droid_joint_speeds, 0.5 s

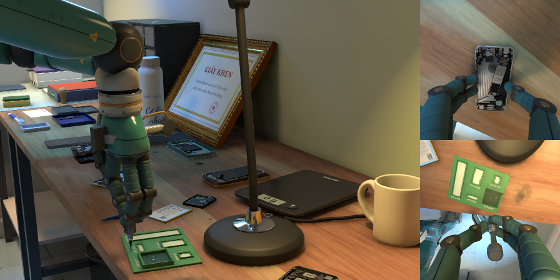R joints 90 113 -80 107 103 -70 94, 408 -501 88, 0 0 -100, 19 -98 0, 4, tips 0 -11 145, 12 10 146, -12 11 146. L joints 105 20 -72 69 -100 88 12, 524 -80 21, -1 -1 -100, 52 -86 0, 44, tips 0 33 145, 12 -28 146, -12 -28 146. Torso joints 384. Base. Camera 172 -1256 391, 43 87 -25, 90 -45 -2

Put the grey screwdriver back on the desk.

[0.00, 0.00, 0.00, 0.00, 0.00, 0.00, 0.00, 1.00, 0.000, 0.000, 0.000, 0.000, 0.000, 0.000, 0.000, 0.000, 0.000, 0.02, 0.01, -0.01, -0.12, 0.03, -0.02, -0.51, 0.66, 0.000, -0.004, 0.000, 0.000, 0.001, 0.001, 0.000, 0.004, 0.000, 0.000, 0.000, 0.000, 0.000]
